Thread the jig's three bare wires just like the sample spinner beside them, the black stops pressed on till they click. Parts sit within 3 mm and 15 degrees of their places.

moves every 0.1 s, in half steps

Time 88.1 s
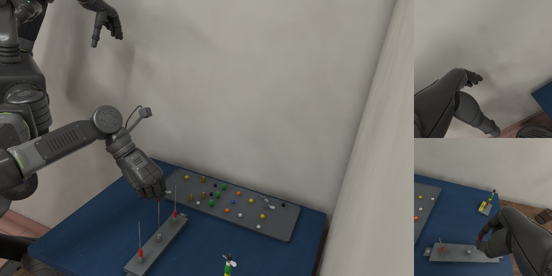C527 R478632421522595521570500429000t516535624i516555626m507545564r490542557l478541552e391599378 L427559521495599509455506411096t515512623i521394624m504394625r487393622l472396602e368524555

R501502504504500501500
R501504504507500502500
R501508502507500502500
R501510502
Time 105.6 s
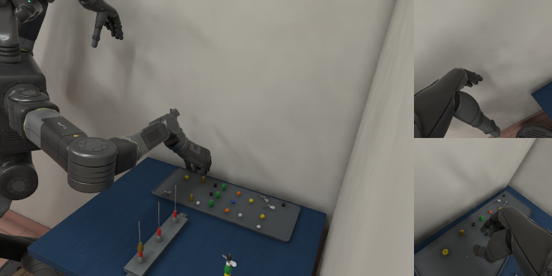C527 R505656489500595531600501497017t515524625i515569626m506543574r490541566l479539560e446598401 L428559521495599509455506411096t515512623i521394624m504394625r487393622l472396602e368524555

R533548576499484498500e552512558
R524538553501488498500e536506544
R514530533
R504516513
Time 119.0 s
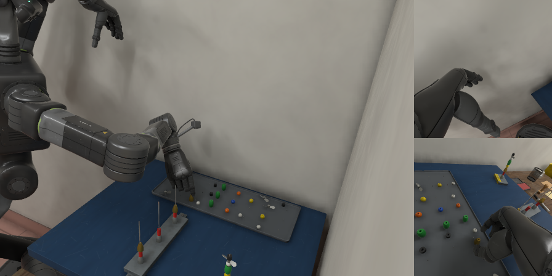C527 R499663472530595508525500403017t515524625i515570626m506544574r491540566l479539560e460605420 L428559521495599509455506411096t515512623i521394624m504394625r487393622l472396602e368524555

R498504499t500503499i500496499
R499512496t501508498i501492498m500500498r500500498l500501499
R498522494t500502500i500497500m499500500r499500500l500501500
R499530498t500504499i500496499m500500499r500500499l500501499
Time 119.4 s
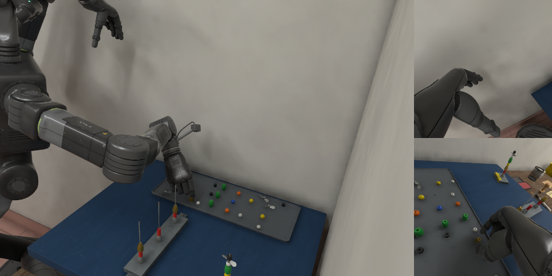C527 R499666471530595508525500403010t515529623i516564624m506544573r490540565l479539559e459606420 L428559521495599509455506411096t515512623i521394624m504394625r487393622l472396602e368524555

R498526501t500507499i501493499m500500497r500500497l501500497
R499518502t500498501i500502501m500500501r500500501l500500501
R499508502l500500501
Ri499506501m500500502r500500502l500500502
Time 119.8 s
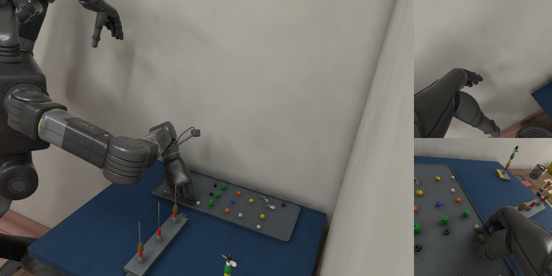C527 R499670471530595508525500403012t515528624i516566626m506543574r490540566l478539559e460607420 L428559521495599509455506411096t515512623i521394624m504394625r487393622l472396602e368524555

Rm500500501r500500501
Rt500499500
hold
Rt500507500i500495500
Rt500506500
Rt500506500i500495500
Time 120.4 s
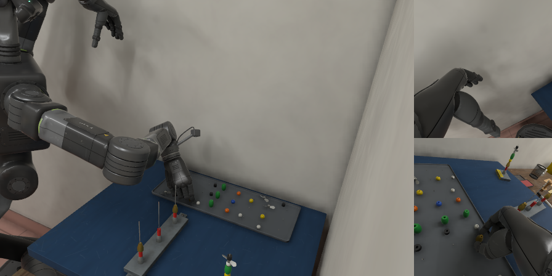C527 R499670472530595508525500403006t515532625i515563625m506543574r490540566l479539559e460607420 L428559521495599509455506411096t515512623i521394624m504394625r487393622l472396602e368524555

Rt500505500i501495500
Rt500505500i501495500
Rt500500499i500497500
R498498501t500505498i500496498r500500499
Rt501508497i501493497m500500497r500500497l500500497
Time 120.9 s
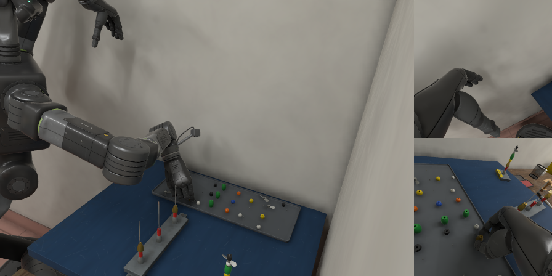C527 R499670471530595508525500403003t515534624i516560625m506543574r490540566l479539559e460607420 L428559521495599509455506411096t515512623i521394624m504394625r487393622l472396602e368524555

Rl501500497
Rm500500497r500500497
Rm500500497r500500497l501501498
Rm500500497l500500498
R498492501m500500497r500500497l500500498
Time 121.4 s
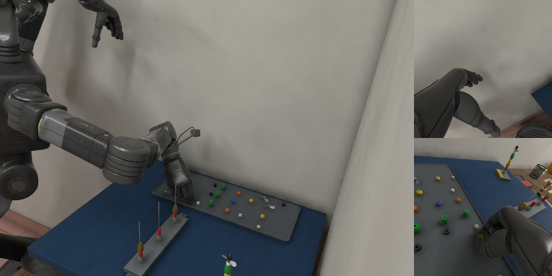C527 R499670471530595508525500403002t515534624i516560625m506544569r490540561l479540555e460607420 L428559521495599509455506411096t515512623i521394624m504394625r487393622l472396602e368524555

R498484501m500500497l500500498
R497470497500496500500
R495456491500494500500m500500497r500501498l500501498
R491436478500486500500
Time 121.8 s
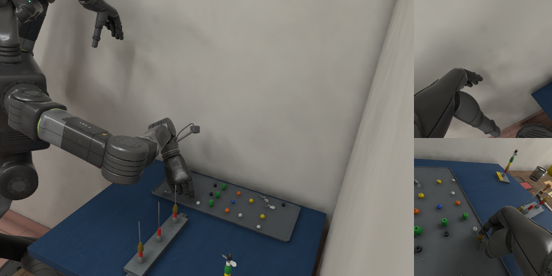C527 R499666471530595508527500404002t515534624i516560625m506544566r490540559l479540553e459605418 L428559521495599509455506411096t515512623i521394624m504394625r487393622l472396602e368524555

R485416465500480500500
R480400454500474500500m500501499r499502499
R477394450500470500500
R476396447500468500500
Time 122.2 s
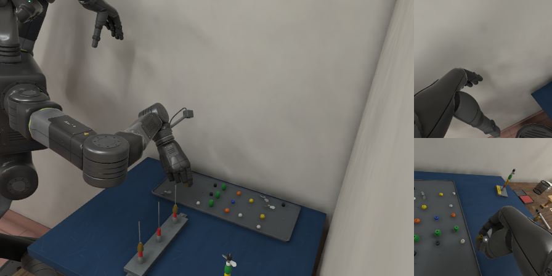C527 R495648463528595513542500409002t515534624i516560625m506544564r490542557l478541552e450599405 L428559521495599509455506411096t515512623i521394624m504394625r487393622l472396602e368524555

R475404445500466500500
R474418441500464500500
R475436436500460500500
R474454433500460500500
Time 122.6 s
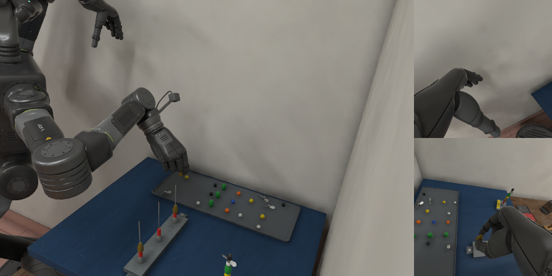C527 R490632451524595520563501422003t515535624i516560625m506545564r490542557l478541552e432595390 L428559521495599509455506411096t515512623i521394624m504394625r487393622l472396602e368524555

R474468433500460500500e376516439
R472482433500460500500e371520450
R473492435500458500500e370522461
R473496435498458501500
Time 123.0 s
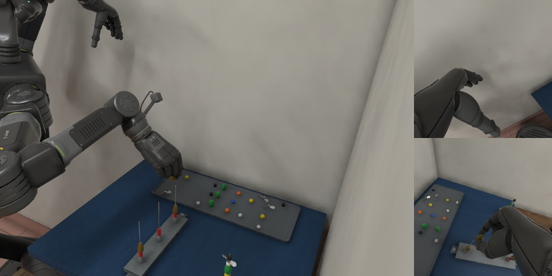C527 R486628439518595525579501439003t515535624i516560625m506545564r490542557l478541552e407598380 L427559521495599509455506411096t515512623i521394624m504394625r487393622l472396602e368524555

R473496435500458500500
R475502436500460500500
R478508440499462498500
R483518455499470498500e434520503
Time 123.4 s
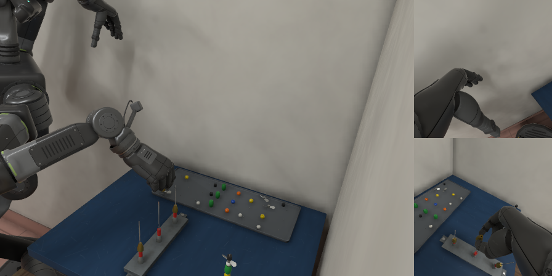C527 R480629425510595530594501466003t515535624i516560625m506545564r490542557l478541552e387601378 L427559521495599509455506411096t515512623i521394624m504394625r487393622l472396602e368524555

R491524476500484500500e466518504
R496524493
hold
hold
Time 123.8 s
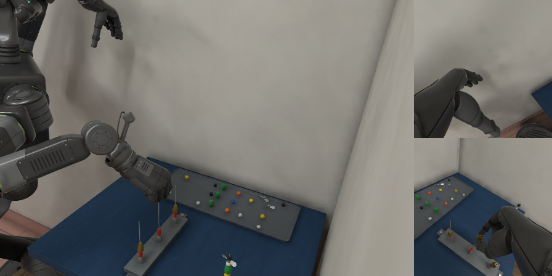C527 R478633422508595530596501473003t515535624i516560625m506545564r490542557l478541552e382604378 L428559521495599509455506411096t515512623i521394624m504394625r487393622l472396602e368524555

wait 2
R501498502
hold
R503500503
hold
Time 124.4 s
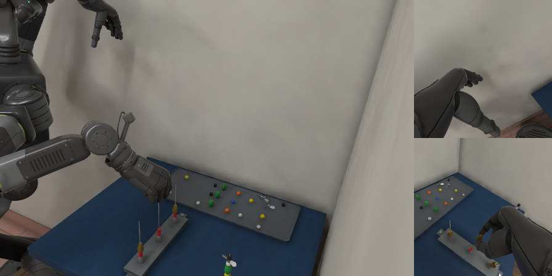C527 R478633422508595530596501473003t515535624i516560625m506545564r490542557l478541552e382603378 L427559521495599509455506411096t515512623i521394624m504394625r487393622l472396602e368524555

hold
hold
R501498504500488500500
R503498503500476500500
R505498503500468500500
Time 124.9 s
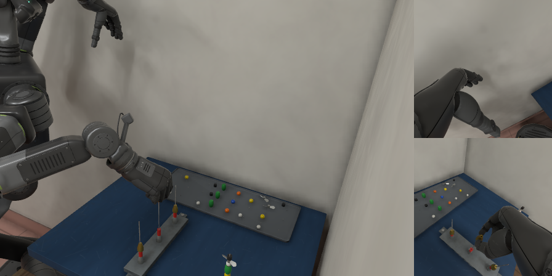C527 R478633422505595531598501482003t515535624i516560625m506545564r490542557l478541552e382603378 L427559521495599509455506411096t515512623i521394624m504394625r487393622l472396602e368524555

R503498503500468500500
R503498503500470500500
R501498504500470500500
R503498503500470500500e510512499
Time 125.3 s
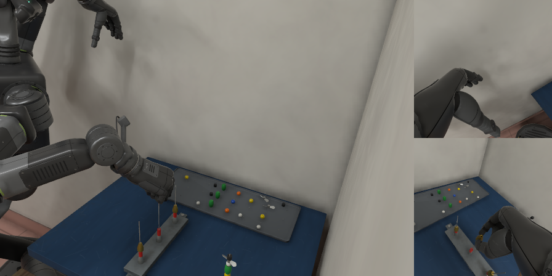C527 R479633422498595531600501504003t515535624i516560625m506545564r490542557l478541552e384604378 L427559521495599509455506411096t515512623i521394624m504394625r487393622l472396602e368524555

R502500501500470500500
R501502502500480500500
R501504504
R501506504
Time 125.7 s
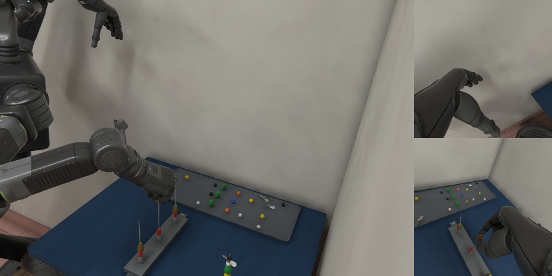C527 R479634422495595531599500515003t515535624i516560625m506545564r490542557l478541552e385605378 L427559521495599509455506411096t515512623i521394624m504394625r487393622l472396602e368524555

R501510504
R499514502
R499518502
R501530502t500503499
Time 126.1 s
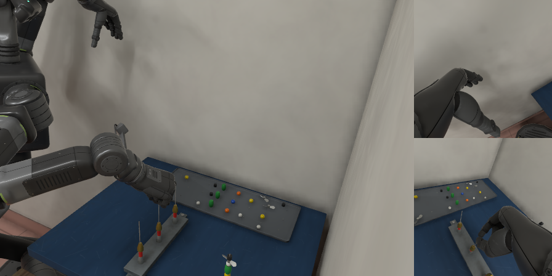C527 R479637422495595531599500515000t516541622i517555623m506545564r490542557l478541552e385605378 L427559521495599509455506411096t515512623i521394624m504394625r487393622l472396602e368524555

R501544502e494510502
R501562502t499500500e492516502
R501572502
R501560502t500501500m500500501
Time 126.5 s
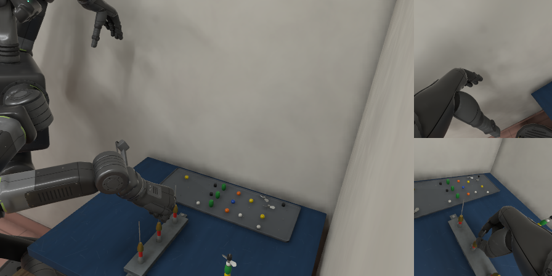C527 R479648422495595531599501515000t516539623i517555623m506545564r490542557l478541552e384607378 L427559521495599509455506411096t515512623i521394624m504394625r487393622l472396602e368524555

R501542502
R501524504
R501516504t500501500i499501501r500500501
R501508504t500499500i499502501m500499501l500500501
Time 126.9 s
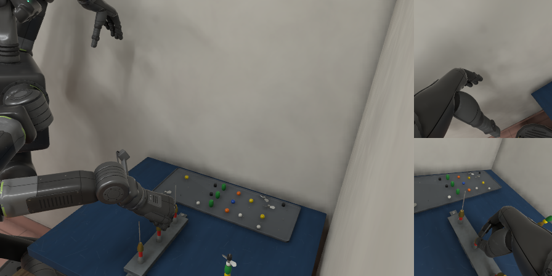C527 R479654422495595531599500515000t516539623i516555624m507545565r490542558l478541552e383608378 L427559521495599509455506411096t515512623i521394624m504394625r487393622l472396602e368524555

R501504502m500499502r500500502l500500502
R501504502498500501500
Rt500502500i501498500
Ri500498500
Rt499502500
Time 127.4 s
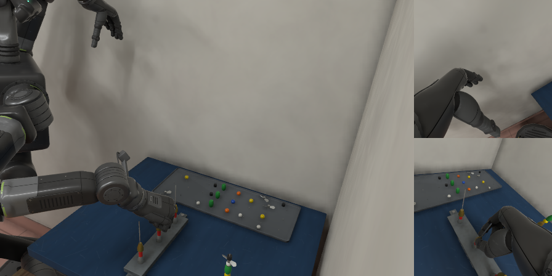C527 R479655422495595531599500515000t516538624i516557625m507544567r490542560l478541554e383608378 L427559521495599509455506411096t515512623i521394624m504394625r487393622l472396602e368524555

Rt499501500i499501500m500500501r500499500
Rt499490502i499513502m500500502r500499501
Rt499473503i499522503r500500502l501499501
Rt499462502i498536501m500499504r500500503l500500502
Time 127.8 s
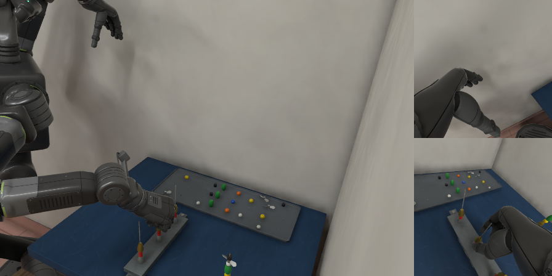C527 R479655422495595531599501515013t515528626i515568627m507544569r490541560l478540554e383608378 L427559521495599509455506411096t515512623i521394624m504394625r487393622l472396602e368524555

Rt500462498i499530499m500499504r500500503l500500502
Ri501525496m500500505l500500502
Rt500486496i501514496r500500502
Rr500500502l500500502
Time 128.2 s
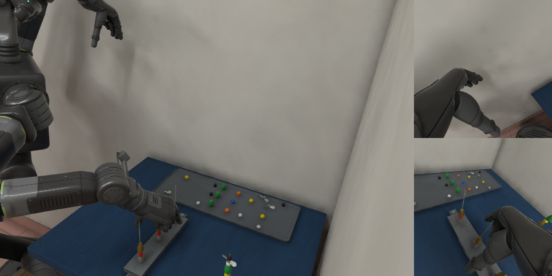C527 R479655422495595531599501515066t515491624i515602625m507543574r490541563l478540557e383608378 L427559521495599509455506411096t515512623i521394624m504394625r487393622l472396602e368524555

hold
Ri500503499
R501492502t500511502i500495501r500499501l501499502
R501480502t500516502i500489501l501499501
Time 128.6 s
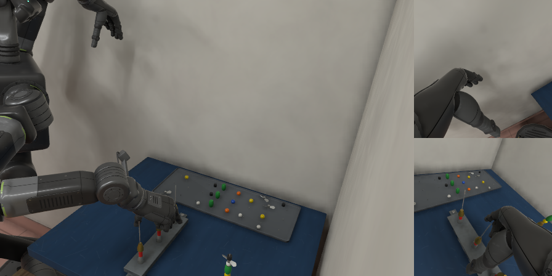C527 R479654422495595531599500515063t515493624i515600626m507543574r490541566l478540559e383608378 L427559521495599509455506411096t515512623i521394624m504394625r487393622l472396602e368524555

R499462504t500517497i500488500r500499501e498504501
R501444504t500512492i500493499
R504426505t500511485i500493491
R508406506t501509486i501489484
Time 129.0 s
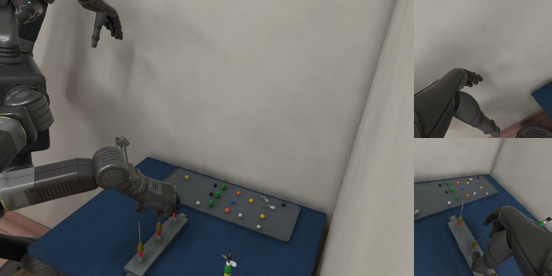C527 R479645422495595531599500515041t515510617i515588624m507543574r490540566l479539559e384607378 L427559521495599509455506411096t515512623i521394624m504394625r487393622l472396602e368524555

R520404511500502500500t502511490i501489484e537486498
R539418518500504500500t502512495i501491490
R560448526500506500500i501490496
R579484535501510502500t500504499
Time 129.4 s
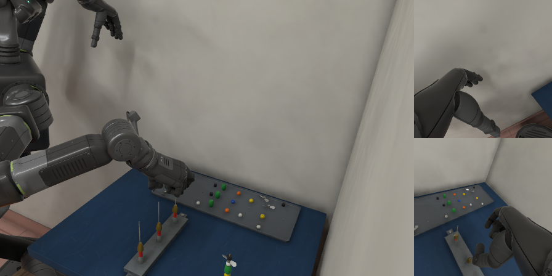C527 R487629425496595531599500512018t517524606i517572608m507543574r490540566l479539559e393603378 L427559521495599509455506411096t515512623i521394624m504394625r487393622l472396602e368524555

R589516541500512500500
R592540542500512500500t499499500i500498500
R591550540499510498500t500499500
R591556540499510498500t500498500
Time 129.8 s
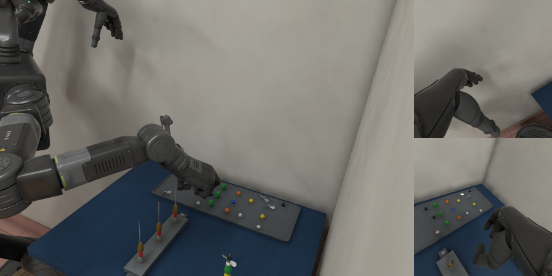C527 R505637433498595531600501505017t517523606i517569608m507543574r490540566l479539559e410599380 L427559521495599509455506411096t515512623i521394624m504394625r487393622l472396602e368524555

R588556539499512498500t500502499i500497499m500500499r500500499l500500499
R588558539499512498500t500501500i500499500m499500500r501500500l501500500
R588556539499512498500t500503499i500498499m500500499r500500499l500500499
R590556538499512498500t501501501i500502501m500500501r500500501l500500501
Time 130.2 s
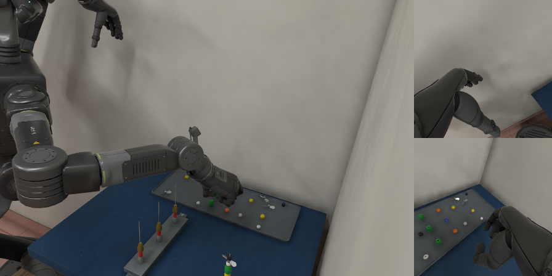C527 R523648440500595532600501497015t517525606i517567607m506543574r490540566l479539559e427597387 L428559521495599509455506411096t515512623i521394624m504394625r487393622l472396602e368524555

R590556538499512498500
R590556538499512498500t500500501
R588556539498512499500e585502569
R588556539498512499500e581506576
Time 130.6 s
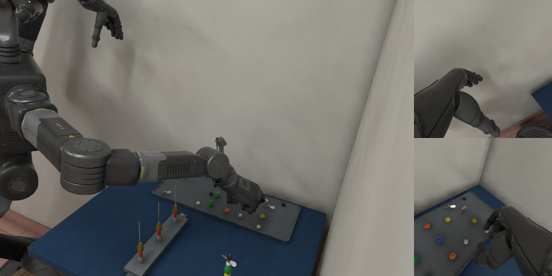C527 R540659447502595531599501490015t517525607i517569608m506543575r490540567l478539560e443598399 L428559521495599509455506411096t515512623i521394624m504394625r487393622l472396602e368524555

R583550534499510498500e573508579
R574548531499510498500
R554536522
R536532515
